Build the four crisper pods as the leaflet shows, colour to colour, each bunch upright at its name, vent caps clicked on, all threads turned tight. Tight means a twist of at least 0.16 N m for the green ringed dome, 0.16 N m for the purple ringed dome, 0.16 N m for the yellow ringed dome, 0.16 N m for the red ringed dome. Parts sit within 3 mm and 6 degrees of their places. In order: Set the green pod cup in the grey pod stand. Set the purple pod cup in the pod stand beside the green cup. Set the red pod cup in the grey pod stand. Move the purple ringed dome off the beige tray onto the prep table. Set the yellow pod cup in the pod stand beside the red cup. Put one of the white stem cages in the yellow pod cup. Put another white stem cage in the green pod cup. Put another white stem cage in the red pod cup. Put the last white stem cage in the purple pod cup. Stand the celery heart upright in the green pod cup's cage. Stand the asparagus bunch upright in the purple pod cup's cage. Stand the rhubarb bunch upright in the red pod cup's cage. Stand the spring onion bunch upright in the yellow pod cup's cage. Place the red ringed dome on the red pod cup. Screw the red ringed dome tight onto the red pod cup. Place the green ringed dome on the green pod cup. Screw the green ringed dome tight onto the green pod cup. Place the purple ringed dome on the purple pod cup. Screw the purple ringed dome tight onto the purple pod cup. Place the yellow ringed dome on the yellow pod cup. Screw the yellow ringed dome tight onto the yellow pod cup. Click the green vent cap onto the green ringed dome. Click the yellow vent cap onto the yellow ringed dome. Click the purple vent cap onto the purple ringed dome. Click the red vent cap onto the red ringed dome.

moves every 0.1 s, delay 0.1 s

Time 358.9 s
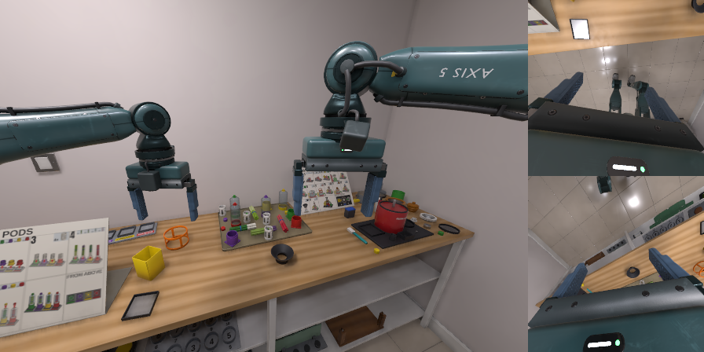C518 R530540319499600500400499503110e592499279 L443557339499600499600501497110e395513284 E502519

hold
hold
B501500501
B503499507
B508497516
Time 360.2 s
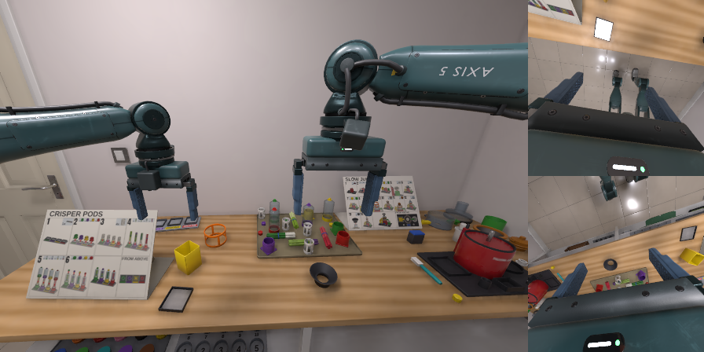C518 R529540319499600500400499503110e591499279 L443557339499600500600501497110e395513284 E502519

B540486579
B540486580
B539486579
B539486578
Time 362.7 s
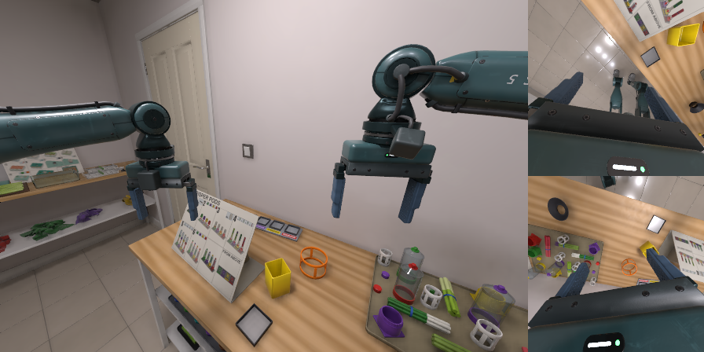C518 R555546318501600503402500522089e610506268 L443557339499600499600501497110e395513284 E502519

R555526496502511499500e535528473
R555528495502511499500e531530473
R555528495502511499500e527531473
R554528496501511499500
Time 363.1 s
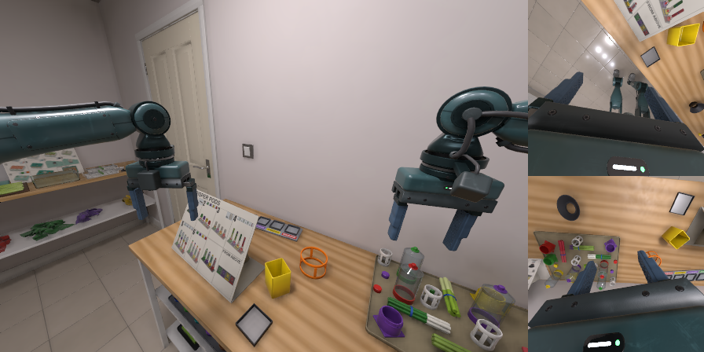C518 R576556316502600506407500536074e624519256 L443557339499600499600501497110e395513284 E502519

R554529496501511499500
R554530496502511498500
R554529496502511498500
R555529496502512498500
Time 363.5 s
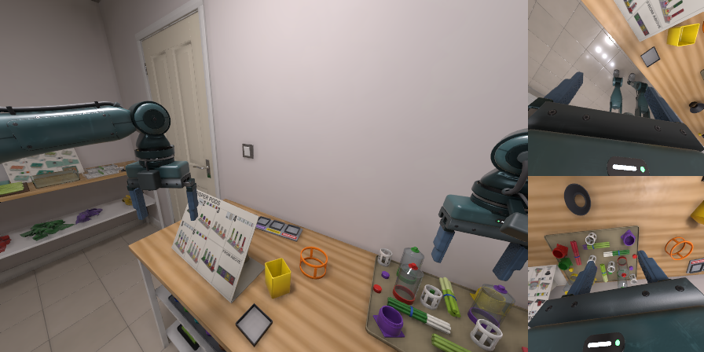C518 R600569314504600508414500551074e632534244 L443557339499600499600501497110e395513284 E502519

R555529496502512498500
R554529497501511498500
R554528497501511498500
R555528497502511498500
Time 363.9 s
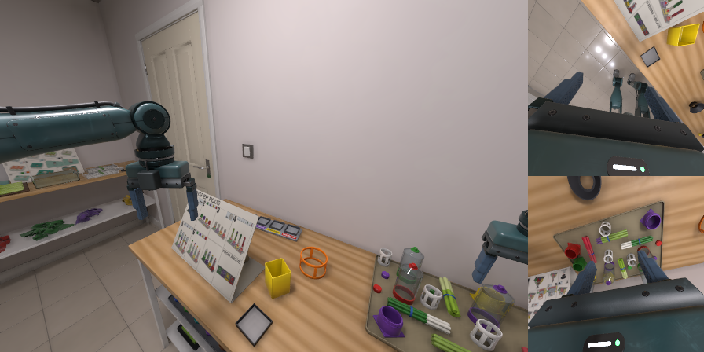C518 R623582313508599509424500565074e635545236 L443557339499600499600501497110e395513284 E502519

R555529496502511498500
R554530496502511498500
R554530497502511498500
R553531497501511498500
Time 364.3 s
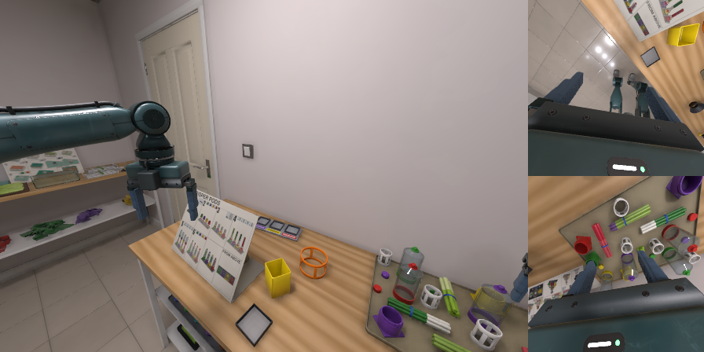C518 R647595311511599510436500577074e635550231 L443557339499600499600501497110e395513284 E502519

R552533497501511498500
R551535497502510498500
R549537497502510498500
R545541498501509498500
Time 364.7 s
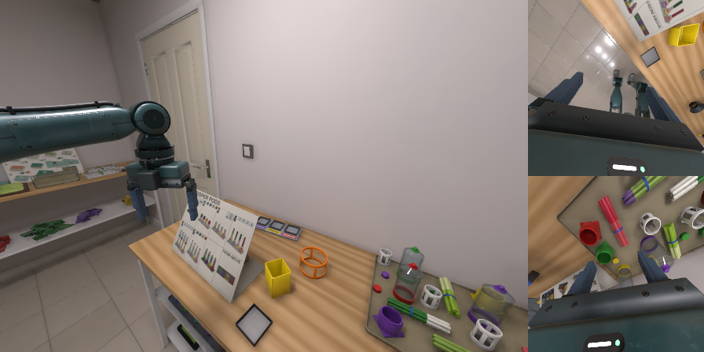C518 R669610309515599509449500586074e635549235 L443557339499600500600501497110e395513284 E502519

R539543499501508498500
R528539500501505498500e497506525 Le500500500
R515532501501503499500
R505521502
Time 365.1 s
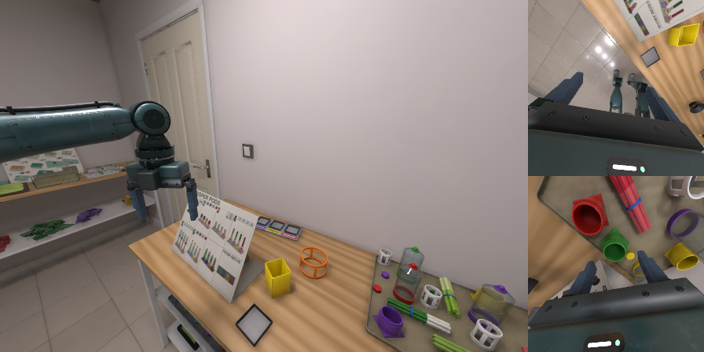C518 R684627307518598507458501591074e633550245 L443557339499600499600501497110e395513284 E502519

R501509503
hold
hold
hold
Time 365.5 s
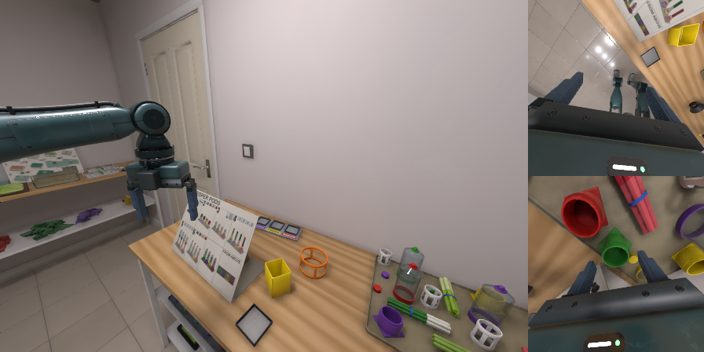C518 R685631308518598508458500591074e633551247 L443557339499600499600501497110e395513284 E502519

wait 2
R504503502
R508508503501500499500
R507518502
R503526500500500500500
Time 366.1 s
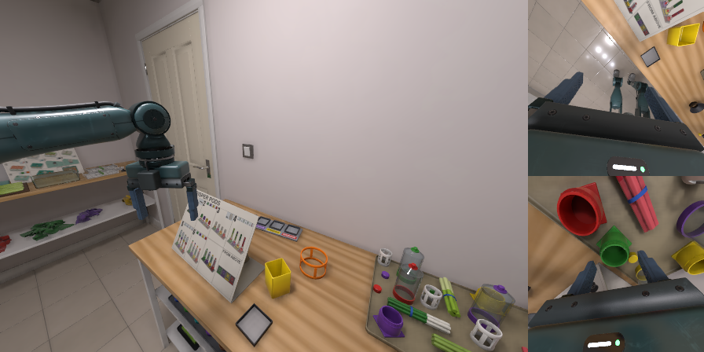C518 R687633309518598509458500591074e632552251 L443557339499600499600501497110e395513284 E502519

R501524500
R500517500500500500488
R500509500
hold
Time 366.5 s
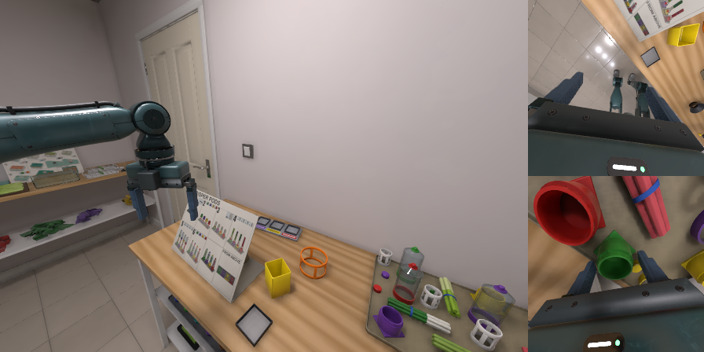C518 R687642309518598508458500591070e630556255 L443557339499600499600501497110e395513284 E502519

hold
R500500500500500500490
hold
hold
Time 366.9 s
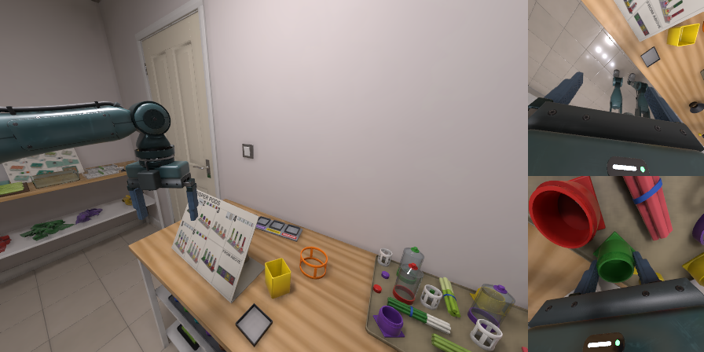C518 R687643309518598509458500591058e630557255 L443557339499600499600501497110e395513284 E502519

hold
R500500500500500500493
R500500500500500500504
hold
R500499500
R500496500
R500489499
R500480500
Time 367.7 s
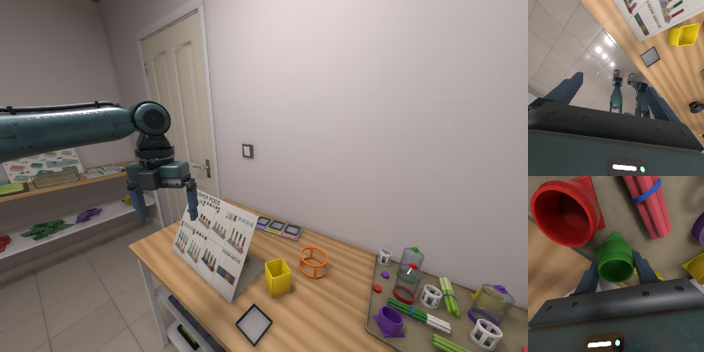C518 R687641309518598509458500591058e631555254 L443557339499600499600501497110e395513284 E502519

R500465500
R499452500
R500444500
R500442501
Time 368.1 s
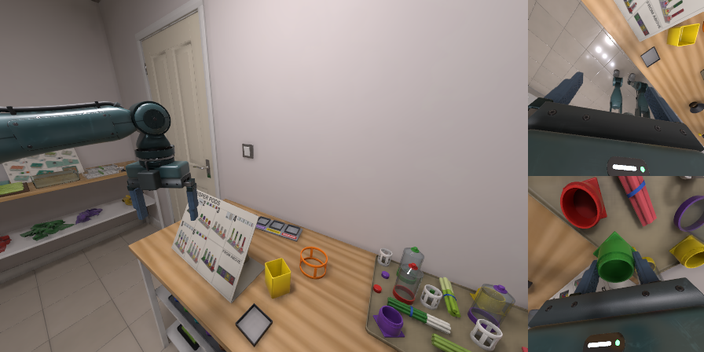C518 R687618309518598509458500591058e633549246 L443557339499600499600501497110e395513284 E502519

R500443501
R500447500
R500460500
R500474501
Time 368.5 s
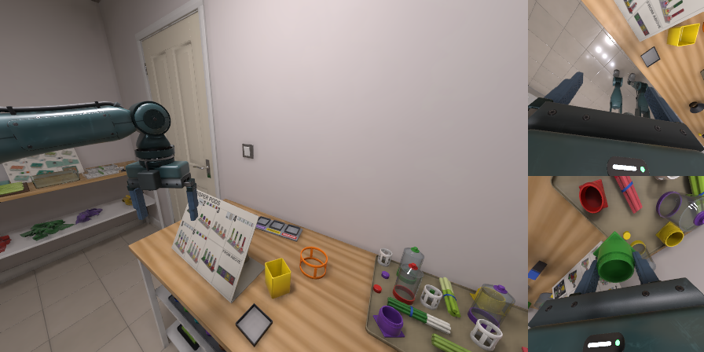C518 R687600308518598509458500591058e634546242 L443557339499600499600501497110e396513284 E502519

R500488501
hold
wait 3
B501502501
B505506504
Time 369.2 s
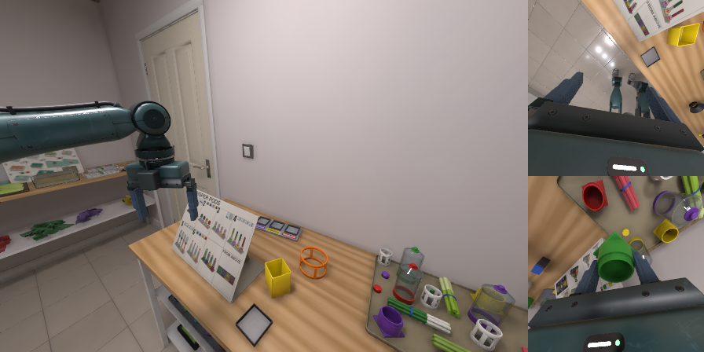C518 R687597308518598509458500591058e634545243 L443557339499600499600501497110e395513284 E502519

B511512509
B518519514
B523525518
B527530522
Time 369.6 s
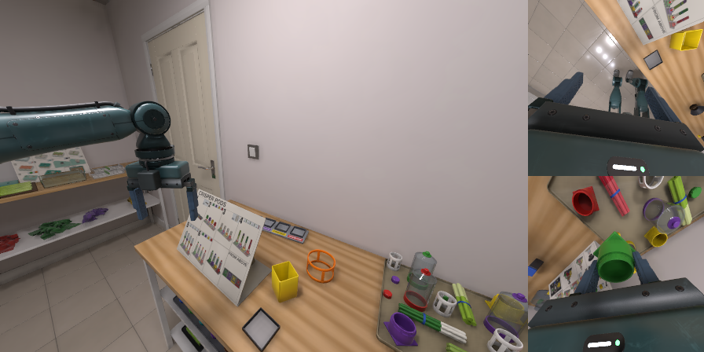C518 R687597309518598509458499591058e632546245 L443556339499600500600501497110e393513285 E502519

B529533524
B531535526
B532536526
B532535525
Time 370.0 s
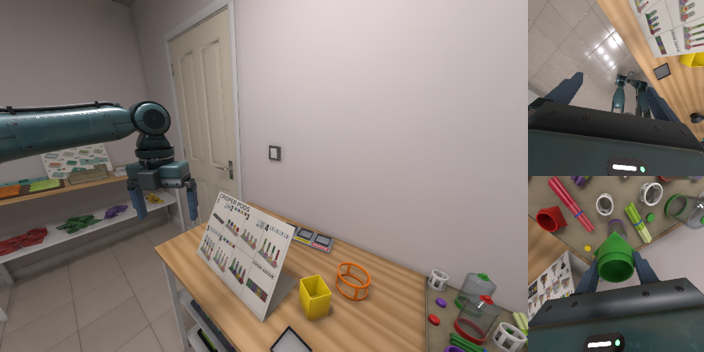C518 R687597309518598509458500591058e632545246 L443557339499600500600501497110e393513285 E502519

B530533524
B526529522
B522525519
B518520515
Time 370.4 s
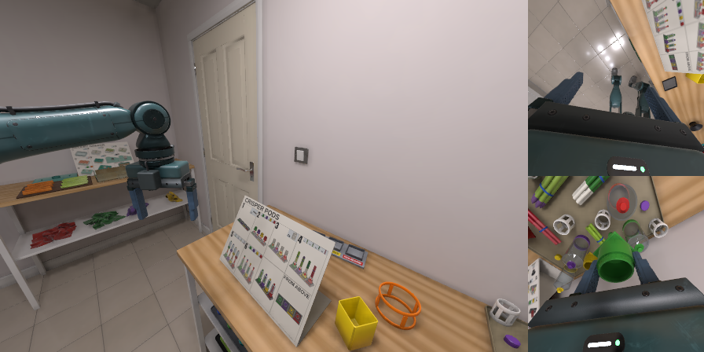C518 R687597308518598508458500591058e633545244 L443557339499600499600501497110e394513284 E502519

B513514510
B507507506
B504504503
B509506506
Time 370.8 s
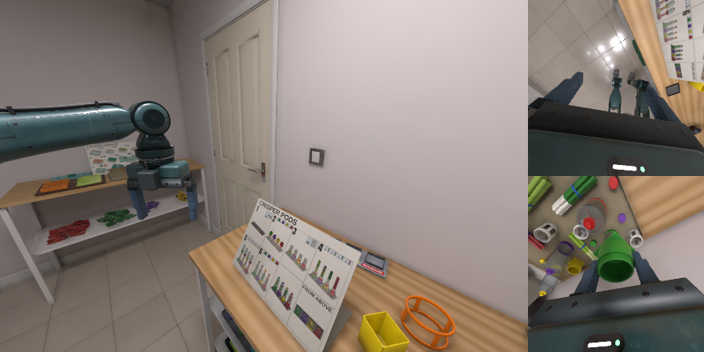C518 R687597308518598508458500591058e634545242 L443557339500600499600500497110e395513284 E502519

B519514513
B529522520
B537528525
B543532528
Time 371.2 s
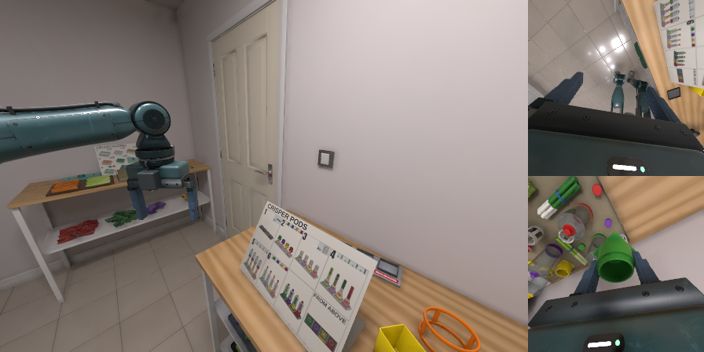C518 R687597309518598509458499591058e632545246 L443557339499600500600501497110e393513285 E502519

B546534530
B546535531
B544533530
B539530527
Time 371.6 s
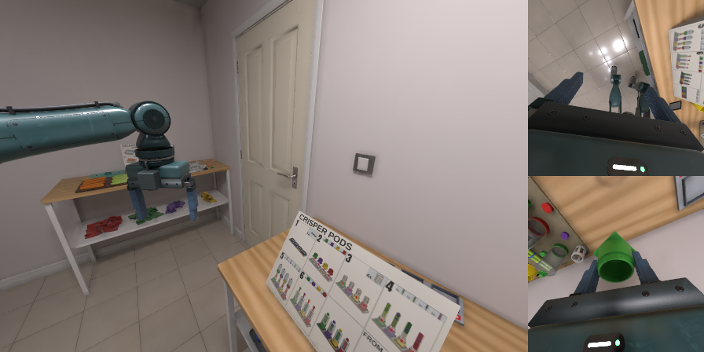C518 R687597308518598508458500591058e632545246 L443557339499600499600501497110e393513285 E502519

B533525523
B525519517
B515511510
B507505505
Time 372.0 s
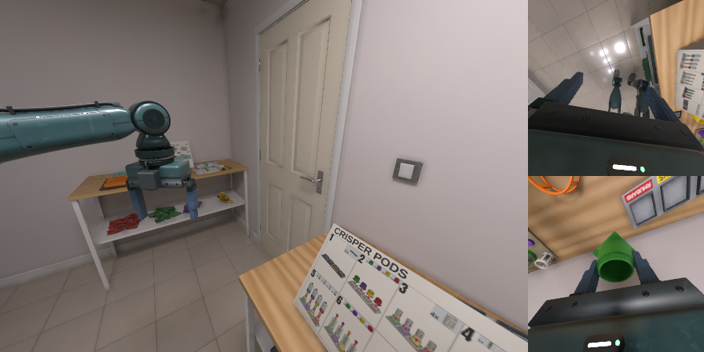C518 R687597308518598508458500591058e634545242 L444557339500600499600500497110e396513283 E502519

B508503505
B518508511
B531515519
B543520525
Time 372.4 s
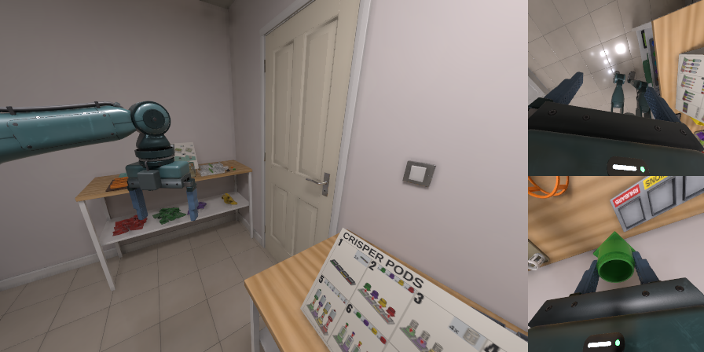C518 R687597309518598509458499591058e632546247 L443556340499600500600501497110e393513286 E502519

B551524530
B555526533
B555527533
B552526531
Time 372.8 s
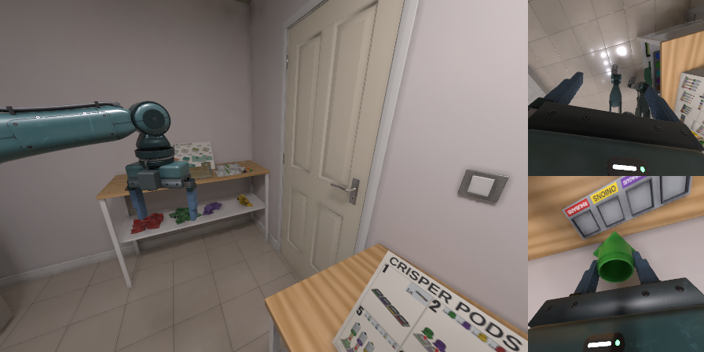C518 R687597309518598509458500591058e632545247 L443557339499600500600501497110e393513285 E502519

B546523528
B538518523
B527512516
B514506509
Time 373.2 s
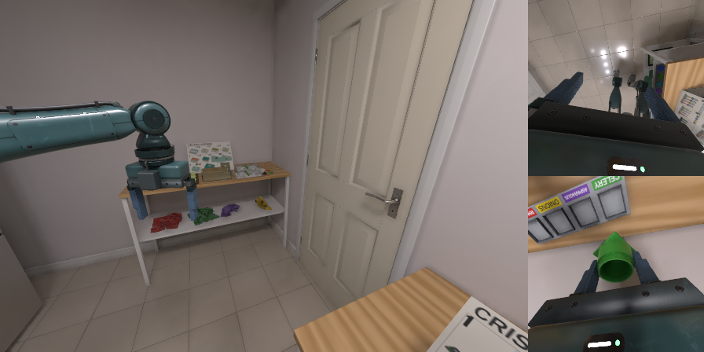C518 R687597308518598508458500591058e634545242 L444557339500600499600500497110e396513283 E502519

hold
hold
hold
hold
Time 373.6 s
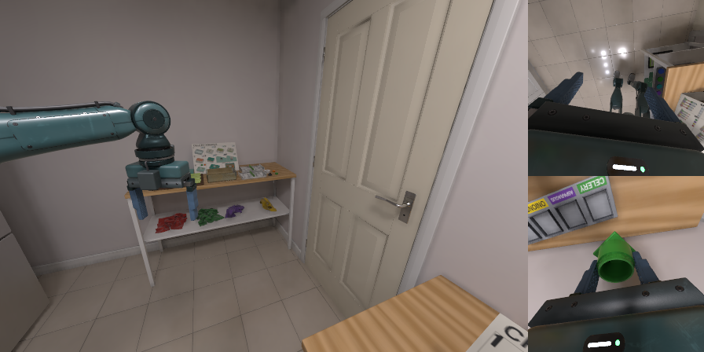C518 R687597308518598509458500591058e634546243 L443556340499600500600501497110e395513284 E502519

hold
hold
hold
R498496498500502500500
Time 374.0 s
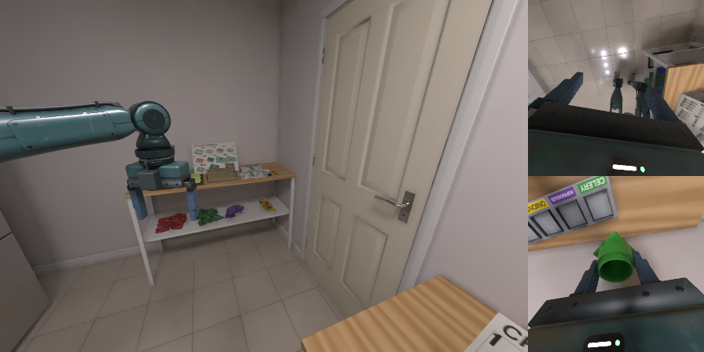C518 R687597308518598509458500591058e634545243 L443557339499600499600501497110e395513284 E502519

R496496494500506500500
R490511486500515500500
R486530480500522500500
R484546478500524500500
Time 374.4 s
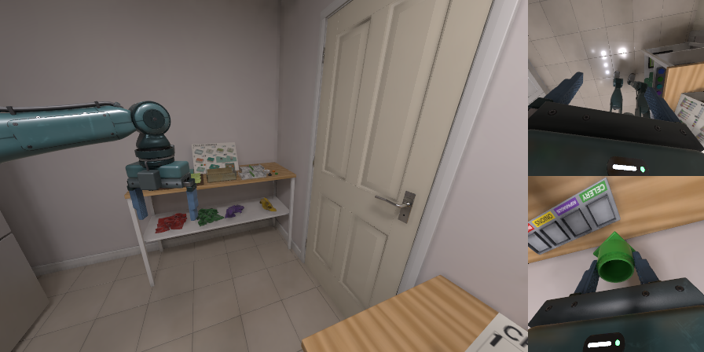C518 R683604302520598504482500598058e635548236 L443557339499600499600501497110e395513284 E502519

R485553479500523501500
R488555483500517501500
R492552489500511500500
R496539494500506500500
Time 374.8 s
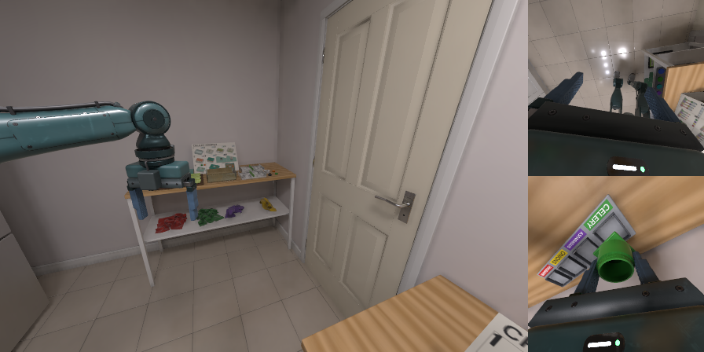C518 R678627296520598499504501600058e635551232 L443557339499600499600501497110e395513284 E502519

R498524498
R499512500
R500506500
hold
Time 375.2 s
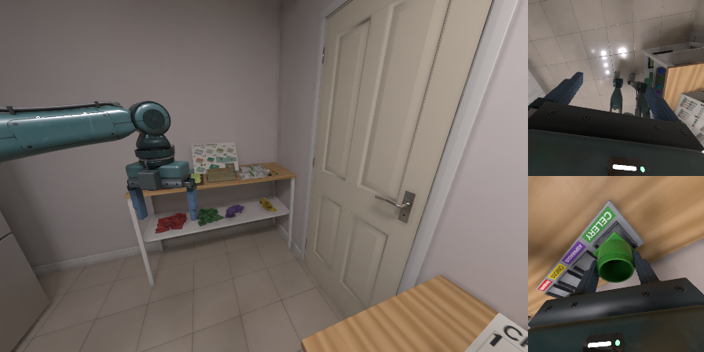C518 R678632296520598499505500600058e635551234 L443557339499600499600501497110e395513284 E502519

hold
R500500500
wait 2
R501505501500502500500
R502511501500504500500
R502514501
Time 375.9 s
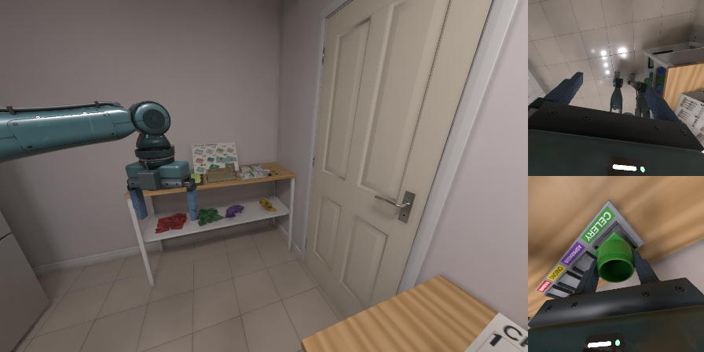C518 R678635296520598498508500600058e635551237 L443557339499600499600501497110e395513284 E502519

R501513500
R500512500
R500511500
R500507500500502500500
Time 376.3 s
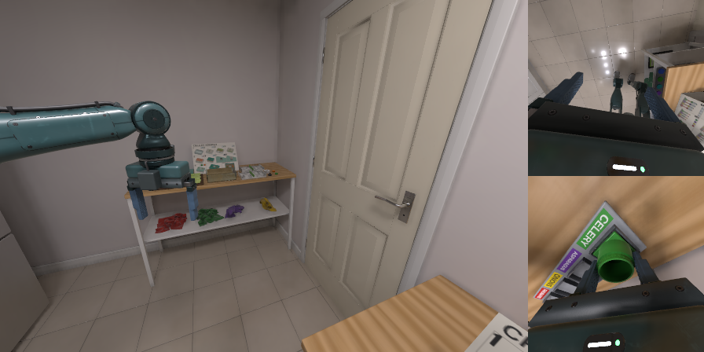C518 R679640296520598498509500600058e634552240 L443557339499600499600501497110e395513284 E502519

R500502500500504500500
R500500499500504500500
R500500500500504500500
hold
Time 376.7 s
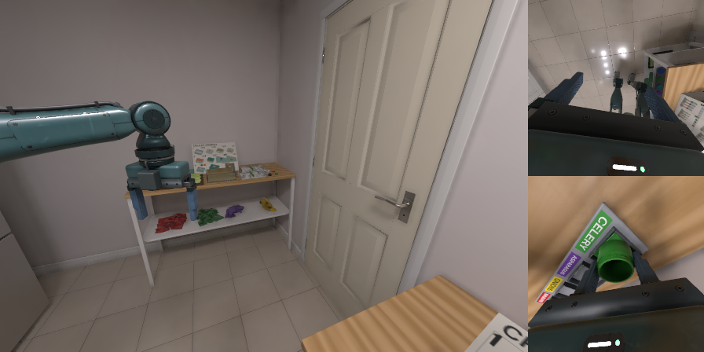C518 R679641296520598497513500599058e634552240 L443557339499600499600501497110e395513284 E502519

hold
R499500500500502500512
hold
R499500500500501500500
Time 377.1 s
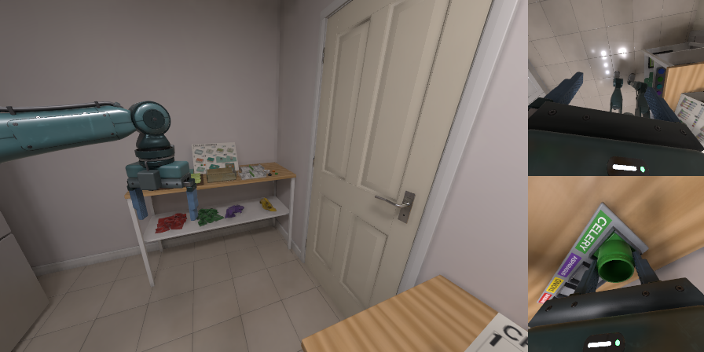C518 R678641296520598497515500599067e634552240 L443557339499600499600501497110e395513284 E502519

hold
R501499500
R501493500
R500486500
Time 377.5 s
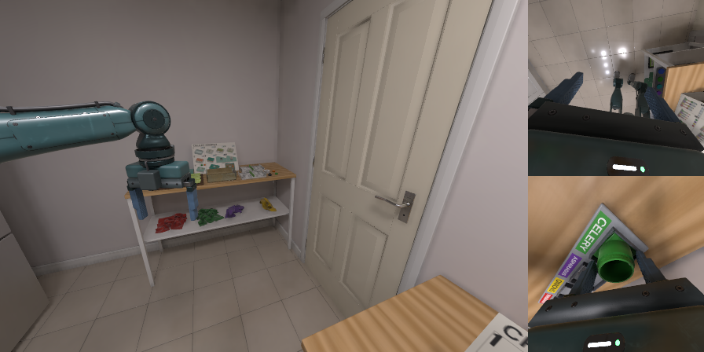C518 R679640296520598497515500599070e634552240 L443557339499600499600501497110e395513284 E502519

R500476500
R500468501
R500472500
R500482500
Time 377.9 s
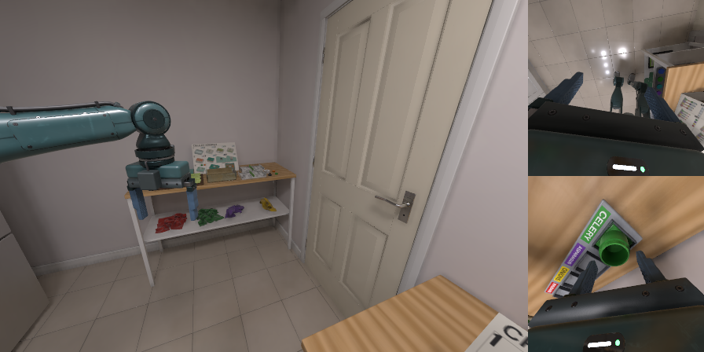C518 R679628296520598497515500599070e635551235 L443557339499600499600501497110e395513284 E502519

R500492500
hold
hold
R500500500 B499500499
B496503490
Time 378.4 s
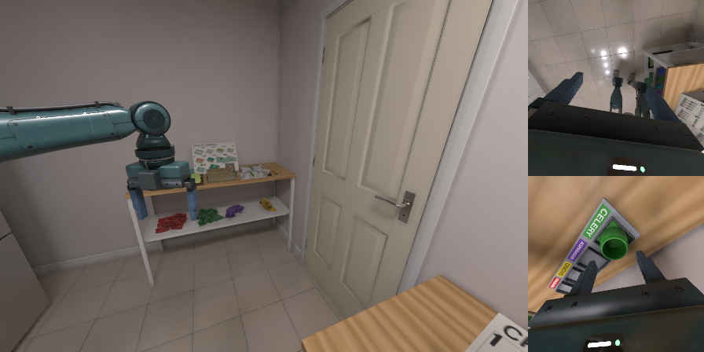C518 R679626296520598497515500599070e635550234 L443557339499600499600501497110e395513284 E502519

B492507476
B490510468
B492508473
B496504486
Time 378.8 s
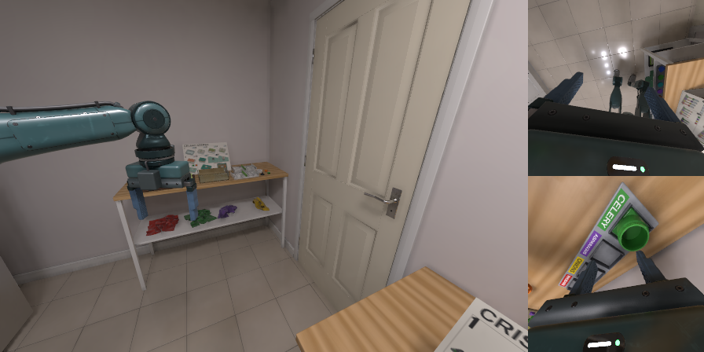C518 R679626296520598497515500599070e635550233 L443557340499600500600501497110e396513285 E502519

B498499489
B498496479
B496494463
B493493450
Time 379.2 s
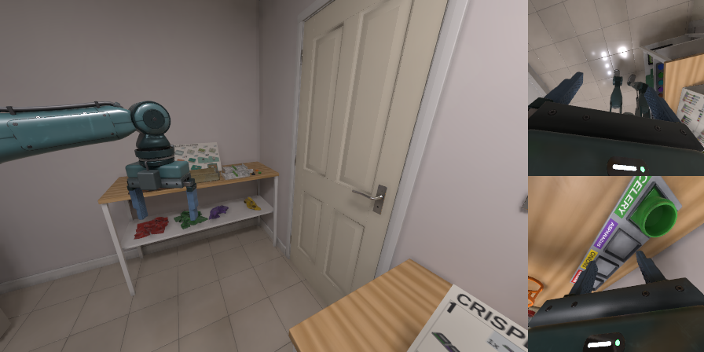C518 R679626296520598497515500599070e636550231 L443557339499600499600501497110e397513285 E502519

B491491440
B491490433
B490490428
B490490426
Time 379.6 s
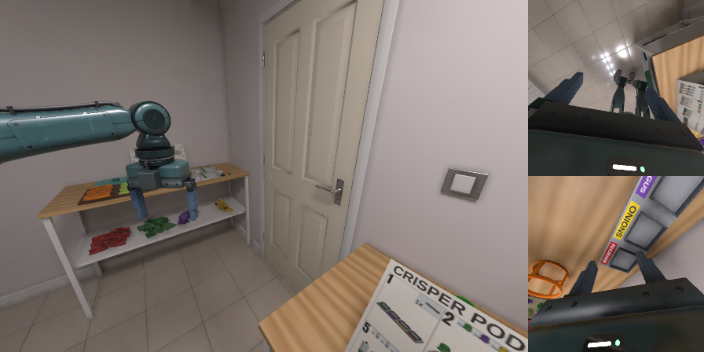C518 R679626296520598497515500599070e636550229 L443557339499600499600501497110e398513286 E502519

B490490427
B491490432
B492491440
B493493450
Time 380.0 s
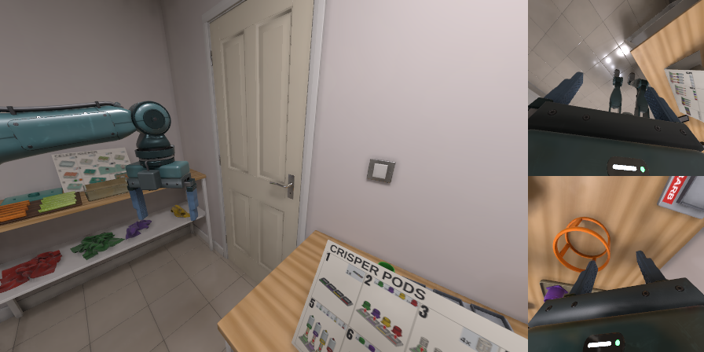C518 R679626296519598497515500599070e634550234 L443557339499600499600501497110e395513284 E502519

B495495461
B497496474
hold
hold
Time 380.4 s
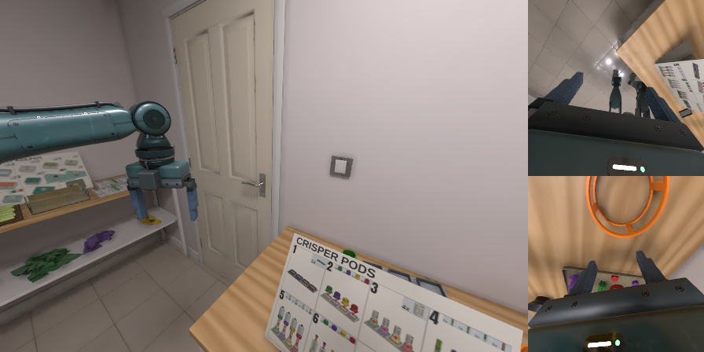C518 R679626296519598497515500599070e635550234 L443557339499600499600501497110e395513284 E502519

hold
hold
hold
E499500
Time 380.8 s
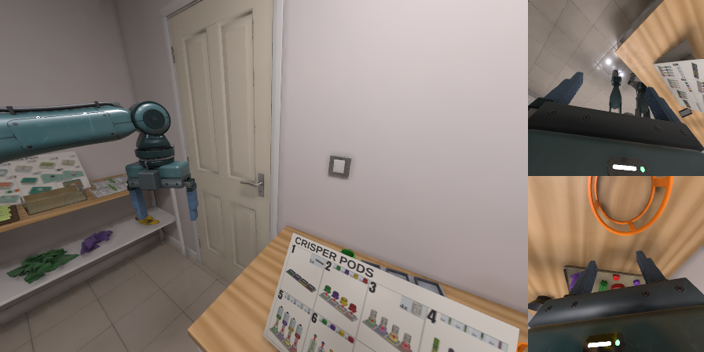C518 R679626296520598497515500599070e635550234 L443557339499600499600501497110e395513284 E502519

E487503
E462510
E429518
E396527
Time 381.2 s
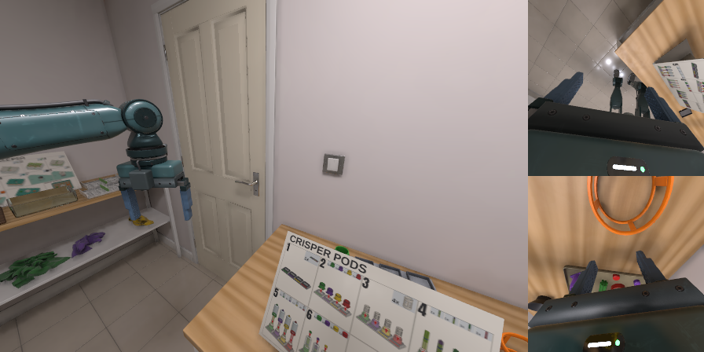C520 R668625319520598500502500600070e633550252 L429556331499600499599501510110e389512270 E494521

E371533
E354537
E350538
E356537
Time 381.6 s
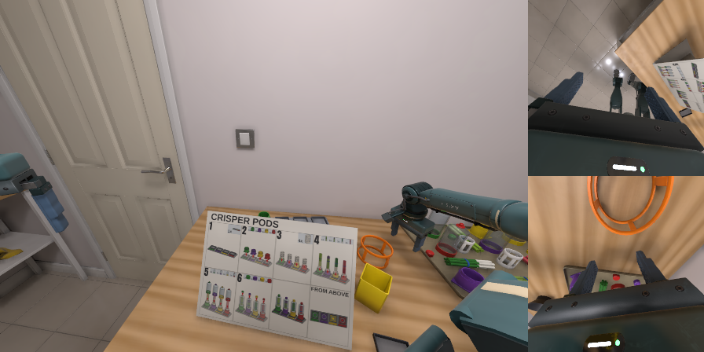C527 R603622389518598509453500588070e604547313 L388553285500600499582501557110e382509211 E465528

E374532
E402525
E437516
hold
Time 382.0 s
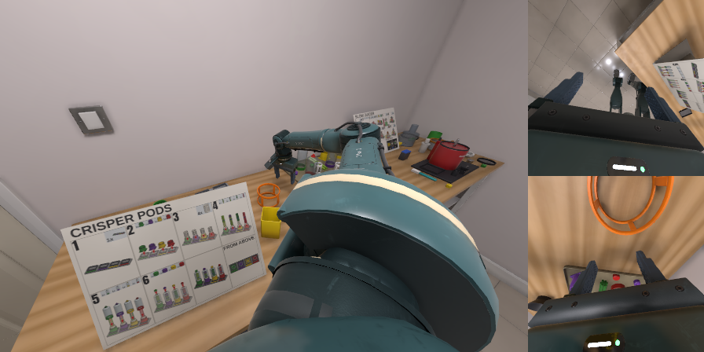C535 R508619420511598517415500553070e547544355 L374550222500600499543501590110e406506155 E435536

hold
hold
hold
hold
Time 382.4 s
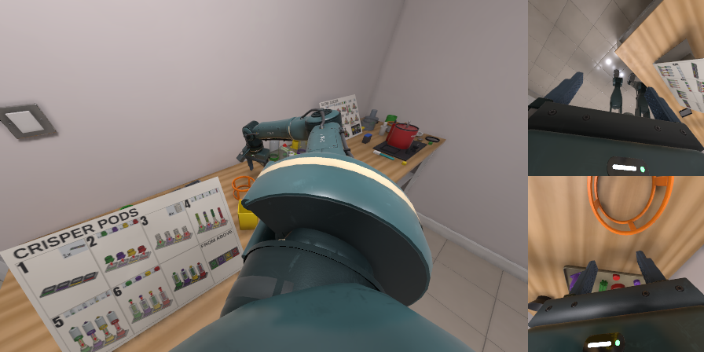C536 R494619420509598517412500547070e538543358 L375550212500600499536501593110e412506149 E431537

hold
R503493501
R508486502
R523483504500499500500
R539485508500498500505
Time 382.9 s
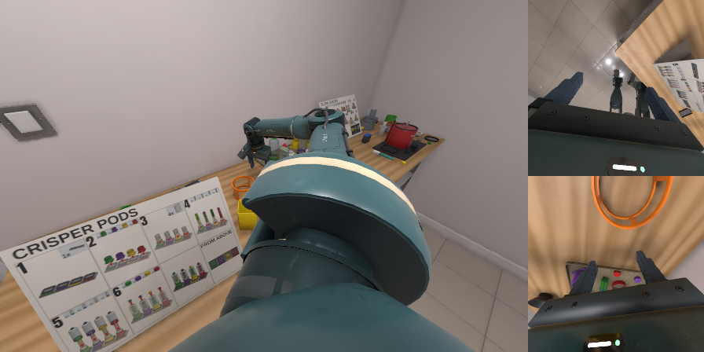C536 R498614421509598518411500546070e542543357 L375550212500600499536501593110e412506149 E431537

R550492510
R553499511500498500500
R554504511500498500500
R553508511500498500500e517504490
